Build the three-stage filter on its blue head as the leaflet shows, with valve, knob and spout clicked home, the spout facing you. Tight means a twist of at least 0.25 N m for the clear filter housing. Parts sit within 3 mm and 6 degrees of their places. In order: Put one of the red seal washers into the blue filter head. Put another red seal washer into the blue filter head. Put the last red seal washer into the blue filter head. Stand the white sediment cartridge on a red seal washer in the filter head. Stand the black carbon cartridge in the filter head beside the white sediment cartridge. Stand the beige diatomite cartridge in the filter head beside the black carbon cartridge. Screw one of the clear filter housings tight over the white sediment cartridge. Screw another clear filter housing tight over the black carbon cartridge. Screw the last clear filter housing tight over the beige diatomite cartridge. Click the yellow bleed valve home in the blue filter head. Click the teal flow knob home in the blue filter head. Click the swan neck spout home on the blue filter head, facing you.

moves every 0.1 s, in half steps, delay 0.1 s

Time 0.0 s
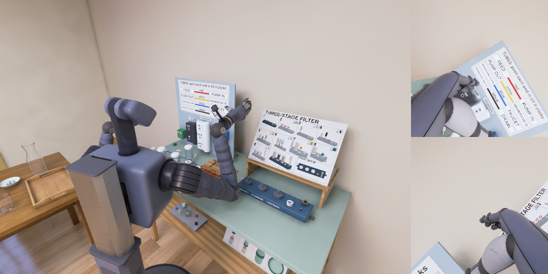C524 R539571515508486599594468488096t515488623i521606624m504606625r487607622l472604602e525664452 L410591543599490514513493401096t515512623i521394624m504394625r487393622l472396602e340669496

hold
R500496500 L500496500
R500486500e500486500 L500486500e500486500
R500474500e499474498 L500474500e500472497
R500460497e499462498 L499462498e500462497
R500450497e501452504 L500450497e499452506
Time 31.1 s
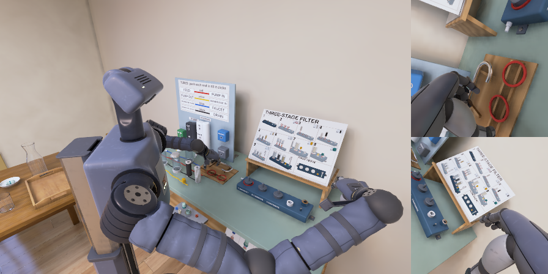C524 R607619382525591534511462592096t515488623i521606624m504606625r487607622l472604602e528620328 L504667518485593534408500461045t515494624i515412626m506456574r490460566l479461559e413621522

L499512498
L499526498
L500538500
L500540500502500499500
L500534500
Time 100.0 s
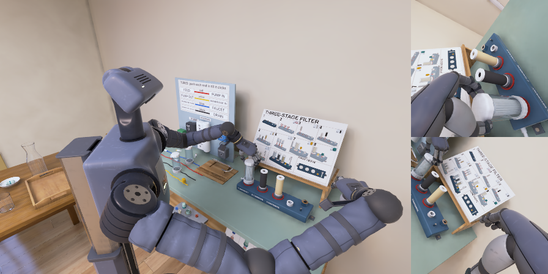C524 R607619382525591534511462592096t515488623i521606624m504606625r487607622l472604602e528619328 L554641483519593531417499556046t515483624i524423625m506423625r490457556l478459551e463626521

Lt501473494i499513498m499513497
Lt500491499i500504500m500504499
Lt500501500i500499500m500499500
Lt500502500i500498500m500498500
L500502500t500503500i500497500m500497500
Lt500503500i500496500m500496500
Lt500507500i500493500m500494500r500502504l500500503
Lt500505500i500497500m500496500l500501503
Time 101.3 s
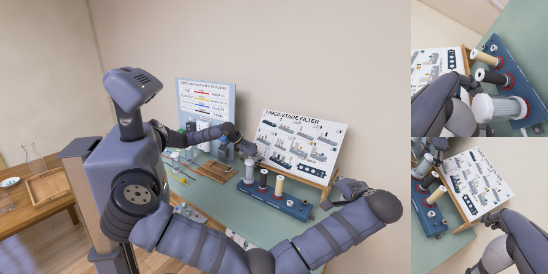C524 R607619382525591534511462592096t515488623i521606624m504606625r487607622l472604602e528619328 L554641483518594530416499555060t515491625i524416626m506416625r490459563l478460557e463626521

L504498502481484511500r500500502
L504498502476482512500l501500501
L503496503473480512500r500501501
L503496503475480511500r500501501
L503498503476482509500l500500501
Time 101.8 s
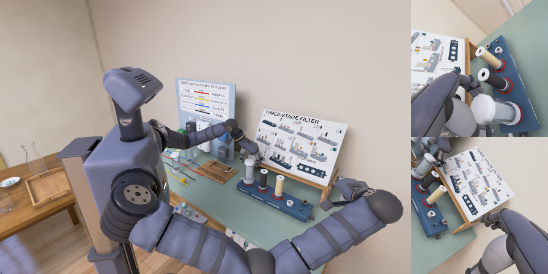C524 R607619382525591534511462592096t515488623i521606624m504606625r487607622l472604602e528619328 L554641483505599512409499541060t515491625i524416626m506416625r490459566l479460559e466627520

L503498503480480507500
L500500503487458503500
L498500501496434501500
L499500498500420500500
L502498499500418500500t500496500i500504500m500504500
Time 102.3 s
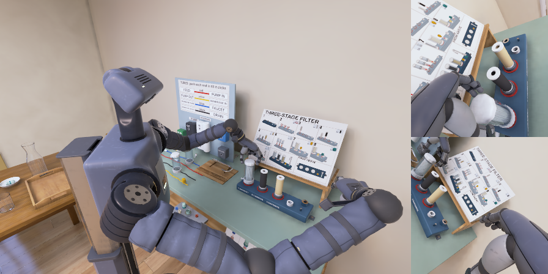C524 R607619382525591534511462592096t515488623i521606624m504606625r487607622l472604602e528620328 L554641484499600500400499503060t515491625i524416626m506416625r490460566l479461560e466629518

L502500499500418500500i500505500m500505500
L502500499501424502500t500496500i500505500m500505500
L500498500501452502500t500496500i500505500m500505500
L500498500t500496500i500505500m500505500
L498500501500502500500t500500499i500501500m500501500
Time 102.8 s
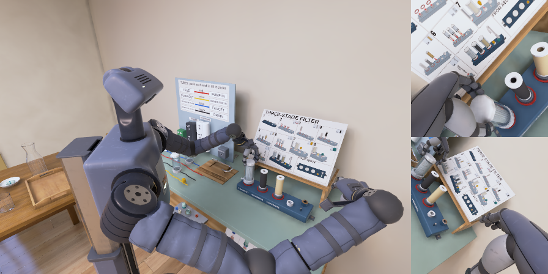C524 R607619382525591534511462592096t515488623i521606624m504606625r487607622l472604602e528619328 L554641483499600499415499447050t515487625i524422626m506422625r490460566l479461560e476633510

L500500500500514500500t501487498i499505499m500505498r500500498l500500499
L500502500500546500500t502474495i498511498m500512497r500500497l500500497
L500502500501580502500t502464491i498517496m500516495l501500497
L498500501500598500500r500500497
L498500501499600498500t502464490i499518496m500518495r500500497l501499498
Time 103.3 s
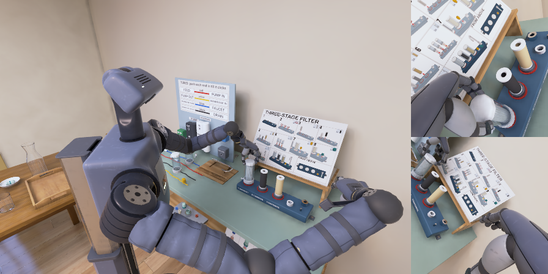C524 R607619382525591534511462592096t515488623i521606624m504606625r487607622l472604602e528619328 L554641483498600500401499485045t516484624i523424625m506424625r490460563l479460557e471631514

L501500502499602498500t501467491i499517497m500517495l500500498
L501500502500602500500t500471493i499515497m500515496r500500497l500500498e506484510
L501500502499602498500t500476495i498511498m500512497r500500497l500500498
L503500500499602498500t499482497i498508499m500509498l500499498
L503500500499602498500t498487498i499506499m500507499r500499497l500499498
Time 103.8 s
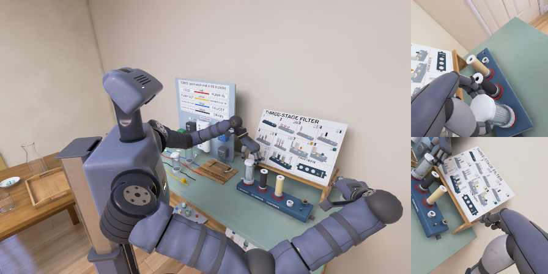C524 R607619382525591534511462592096t515488623i521606624m504606625r487607622l472604602e528620328 L554641483499600501428499569045t516485624i524425625m506424625r490460559l479460554e469626519

L503500500500602500500t497490498i499505499m500505499l500499498
L503502500500602500500t497491499i499504499m500505499
L503500500498596501500t498493499m500504499e569454479
L503500500498564501500t499497500i500501500m500501500e543454493
L504500502500528500500t500500501i500499500m500499500r500500501l500500501
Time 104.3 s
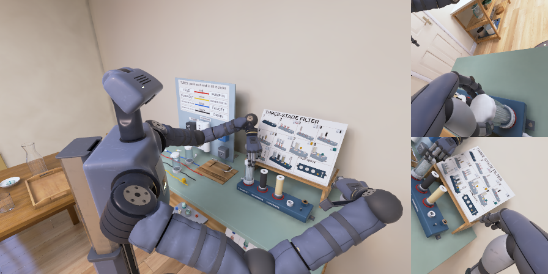C524 R607619382525591534511462592096t515488623i521606624m504606625r487607622l472604602e528620328 L554641483500600501507499600047t517486624i524424625m506423625r491459557l478459552e485619514

L503500500t499502500i500498500m500498500e502484506
L502500499500496500500t499503500i500497500m500497500e495488509
L500500500500486500500t500504499i500496500m500495500e486496512
L500500500500472500500t499504500i500494500m500494500r500500503l501502503
L500500500500444500500m500496500r500501504l500501503
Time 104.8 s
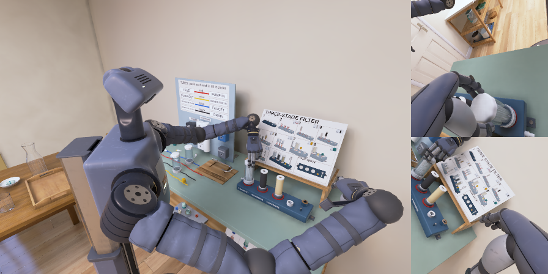C524 R607619382525591534511462592096t515488623i521606624m504606625r487607622l472604602e528619328 L554641483500600501506499600055t517489624i524419625m506419625r491459558l478459553e486614515

L498500501500418500500t499501500l500501502
L498498501499406498500l500500502e426518533
L498498501499402498500t499499500r500500502
L499500498500402500500
L500500497500402500500r500500502l500500502
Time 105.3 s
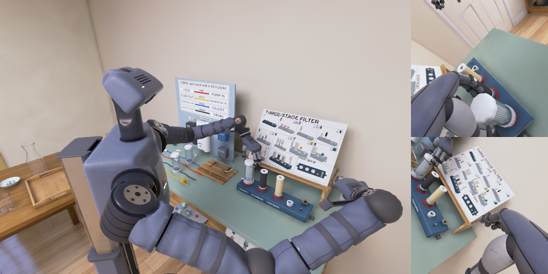C524 R607619382525591534511462592096t515488623i521606624m504606625r487607622l472604602e528620328 L554641484499600501434499575060t515491624i524416625m506416625r491460563l478460556e471617523

L500500497500402500500r500500502
L499500498500402500500l500500502
L500500500499402498500r499499502l501501502
L500500500499402498500t500496500i499505500m500504500
L502500499500402500500t500495500m500505500
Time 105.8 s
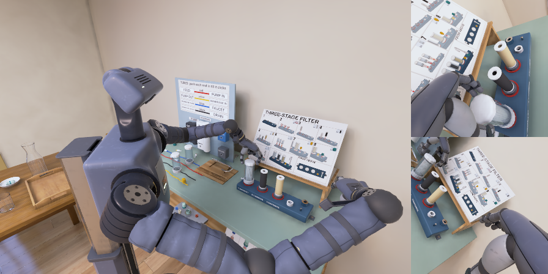C524 R607619382525591534511462592096t515488623i521606624m504606625r487607622l472604602e528620328 L554641483500600500400500497060t515491625i524416625m506416625r490460565l479461559e465618525

L502500499500408500500i500505500m500505500
L502498499500442500500t500496500i500505500m500505500
L500500500501480502500t500496500i500505500m500504500
L500500503501500502500t500500499i500500501m500501500
L498500501500512503500t501487498i499504499m500506498r500500499l500500499
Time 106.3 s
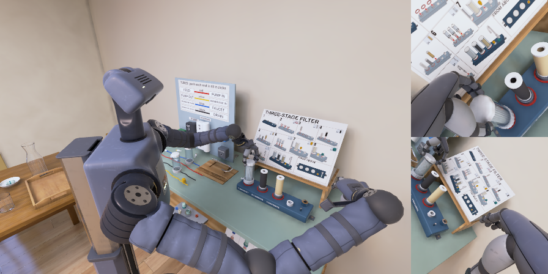C524 R607619382525591534511462592096t515488623i521606624m504606625r487607622l472604602e528620328 L554641483500600500415500447049t515486625i524423625m506422626r490460566l479461560e475624518

L498500501500544503500t502473494i499511498m499512496r500500497l500500497
L500502500500580500500t502464491i499517497m499517495l501500497
L498500501500598500500i499515497r500500497
L500500503500602500500t502464490i499517496m500518495r500500497l501499497
L501500502499602498500t501467491i498516496m500517495
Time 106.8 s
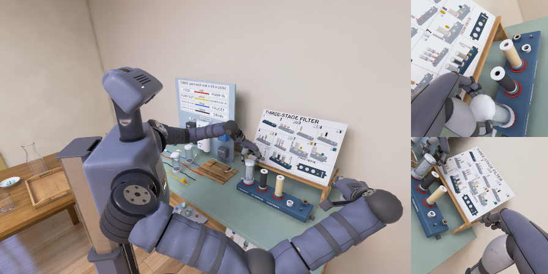C524 R607619382525591534511462592096t515488623i521606624m504606625r487607622l472604602e528620328 L554641483499600501400498503045t516484624i524424625m506423625r490460563l479461557e467619524

L501500502499602498500t500472493i499514497m500514496r500500497
L503500503497602500500t499477495i499510498m500511497r500499497l500500498
L503500503497602500500t498482497i499508499m500509498l500500498
L504500502499602498500t498486498i499506500m500507499r500499497l500500498
L504500502499602498500t497488498i499505499m500506499l500499498
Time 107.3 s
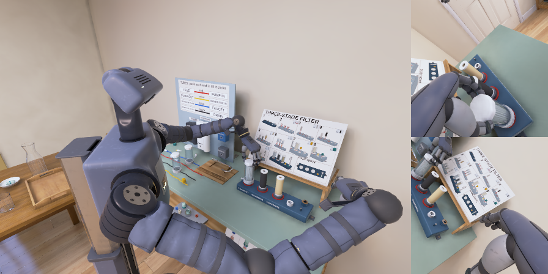C524 R607619382525591534511462592096t515488623i521606624m504606625r487607622l472604602e528620328 L554641483499600501442499581046t517484624i524424625m506423625r490459559l479460553e469616524

L504502502500602500500t497489498i499505499r500499498
L504502499500596500500t497486498i499507499m500507498
L504500499500562500500t497480497i499510499m500510498r500499499l500499499
Lt498471493i498514497m500514496r499499499
L504500499500506500500t498470493i498515497m500515496
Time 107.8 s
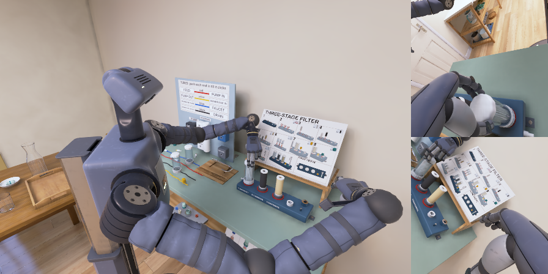C524 R607619382525591534511462592096t515488623i521606624m504606625r487607622l472604602e528620328 L554641484500600501510499599046t517484624i524424625m506423625r490458556l478459551e486615516

Lt497472493i498514497m500514496
L504500499t497474494i499513498r500499500
Lt497481497i499509499m500510498
Lt499494499i499503499m500503499r500499500
L504500499500502500500t500501500i499499500m500499500r500501500
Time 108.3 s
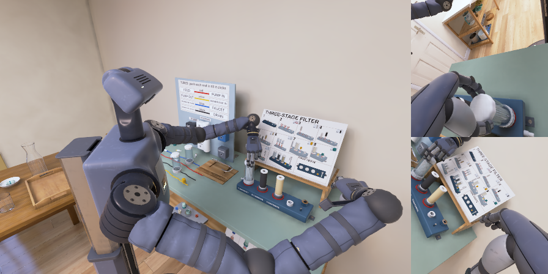C524 R607619382525591534511462592096t515488623i521606624m504606625r487607622l472604602e528620328 L554641484500600501512499599046t517484624i525424625m507423625r490457556l478458551e486614515

Lt500502500i499498500m500498500r500501500
L504500499500496500500t500503500i500497500m500497500
L502500499498486501500t499504500i500496500m500496500
L500500500498472501500t499505500i500494500m500495500r500501504l500501504
L497500500500444500500t498504500l500501503
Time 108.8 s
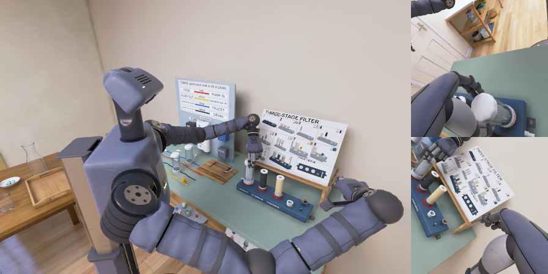C524 R607619382525591534511462592096t515488623i521606624m504606625r487607622l472604602e528620328 L554641483500600501505499600055t517489624i524419625m507418625r490458556l478458551e486615515

L497500500502418499500t499502500m499498500r500502507l501502506
L498498501502406499500t499500500r500501505l500500503
L500498500499402498500r500501504l500499503
L500500500499402498500r500500502l500500502
L499500498499402498500r500500502
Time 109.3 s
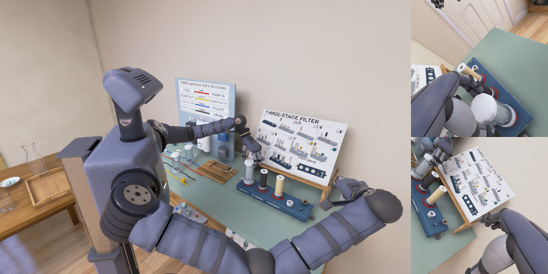C524 R607619382525591534511462592096t515488623i521606624m504606625r487607622l472604602e528620328 L554641484499600501434499575060t516491625i524415625m506416625r490460564l478459557e471616523

L499500498499402498500
L500500497498402501500l501500501
L502500499498402501500r500500501l501500501
L502500499500402500500t500496500i500504500m500504500l501501501
L503500500500402500500t499495500i500505500m500505500
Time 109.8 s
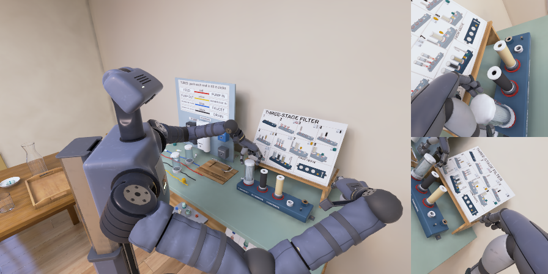C524 R607619382525591534511462592096t515488623i521606624m504606625r487607622l472604602e528620328 L554641483499600500400499496060t515491625i524415625m506416625r490460566l479460559e465617525

L500498500500408500500i500505500m500505500
L500498500500442500500t500496500i500505500m500505500
L500500500501480502500t500501500i500501500m500501500
L498502501501500502500t501490499i499505500m500505499r500500499
L498502501501512502500t502476495i499510498m500510497r500500497l500500498
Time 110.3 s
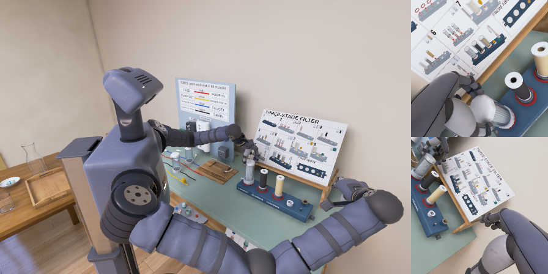C524 R607619382525591534511462592096t515488623i521606624m504606625r487607622l472604602e528620328 L554641483500600499415500447051t515487625i524422625m506421625r490460566l479461559e475623518

L500502500501546502500t503464491i498517497m500517495
L500500500501580502500t502466491r500500497l501500497
L500500500500598500500t502464490i499518497m500519495r500500497
L501500502497602500500t502466490i499517496m500518495r500500497l501499497
L501500502497602500500t501470492i499515497m500516496r500500497
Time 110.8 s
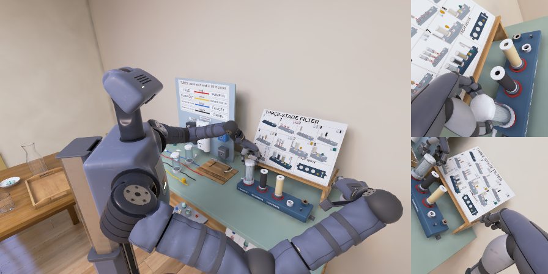C524 R607619382525591534511462592096t515488623i521606624m504606625r487607622l472604602e528620328 L554641483499600501400499503045t516484624i524424625m506423625r490460562l479461556e467618524

L501500502499600498500t500476495i498511498m500512497r500500497l500500498
L501500502499600498500t500482497i499507499m500509498r500499497l500500498
L501502502500602500500t499487498i499505499m500506499l500500498
L503502500500602500500t498490499i499504500m500505500r500499498l500499498
L503502500498604501500t498492499i499503500m500504500
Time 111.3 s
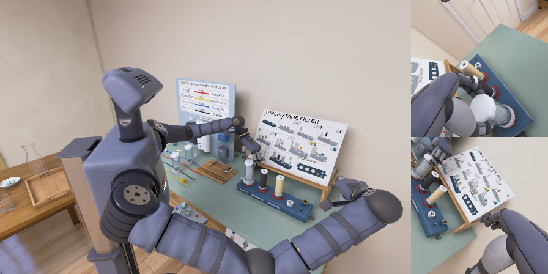C524 R607619382525591534511462592096t515488623i521606624m504606625r487607622l472604602e528620328 L554641483500600501441499581046t516485624i524424625m506423625r490460558l479460553e468615525

L503502500498604501500t498487498i499506499m500507498r499499499l500499499
L503502500500596500500t498488498i499506499m500506498
L503500500500564500500t499496500i500502500m500502500r500499500
L503500500500528500500t500501500i500499500m500499500r501501501l500501500
L503500500500506500500t499503500i500498500m500498500
